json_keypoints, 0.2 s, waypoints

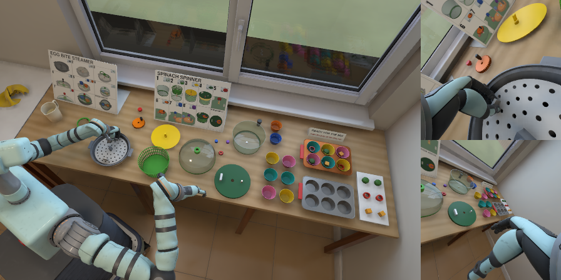R 421 -431 281, 0 0 -100, 77 -64 0, 81, tips 13 -10 103, 18 89 104, 3 90 105. L 509 166 36, -18 0 -98, -98 -12 18, 2, tips 12 -32 104, 18 -49 104, 4 -45 105. Base. Camera 144 -679 1354, 44 27 -86, 57 -82 3
{"right": {"points": [421.6, -430.4, 400.8, 382.7, -398.6, 280.8, 459.8, -463.3, 280.9], "thumb": [12.7, -10.5, 103.3], "index": [17.8, 89.1, 104.2], "middle": [3.4, 89.7, 105.2]}, "left": {"points": [531.1, 166.4, 154.2, 498.6, 165.1, 38.2, 519.7, 167.6, 34.3], "thumb": [12.5, -32.4, 104.3], "index": [18.2, -48.7, 103.6], "middle": [3.6, -44.6, 105.2]}, "base": [0.0, 0.0, 0.000]}

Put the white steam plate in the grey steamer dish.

{"right": {"points": [421.4, -430.3, 400.9, 382.6, -398.6, 280.8, 459.7, -463.3, 281.0], "thumb": [12.6, -10.3, 103.3], "index": [17.8, 89.0, 104.3], "middle": [3.4, 89.6, 105.3]}, "left": {"points": [530.5, 166.1, 153.9, 498.6, 164.7, 37.8, 518.1, 167.1, 34.1], "thumb": [9.9, -42.8, 100.1], "index": [18.1, -46.4, 102.9], "middle": [3.9, -38.5, 102.4]}}
